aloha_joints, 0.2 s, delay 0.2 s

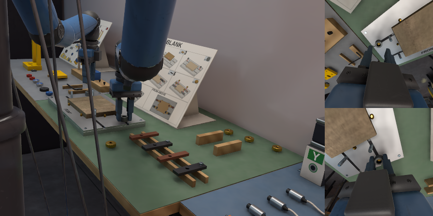R joints -42 27 65 0 -91 -9, 460 132 35, 0 0 -100, 78 -62 0, 25. L joints 21 31 67 0 -98 -89, 585 408 89, 0 0 -100, -93 -37 0, 38. Torso joints 782. Base. Camera -399 -516 429, 82 48 -31, 53 -85 8
[0.365, 0.547, 1.163, 0.002, -1.708, -1.556, 0.40, -0.741, 0.465, 1.130, 0.000, -1.592, -0.156, 0.26, 0.782, 0.000, 0.000, 0.000]

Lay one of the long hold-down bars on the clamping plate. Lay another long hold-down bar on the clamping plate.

[0.365, 0.547, 1.164, 0.002, -1.708, -1.556, 0.40, -0.741, 0.466, 1.128, -0.001, -1.591, -0.156, 0.40, 0.782, 0.000, 0.000, 0.000]
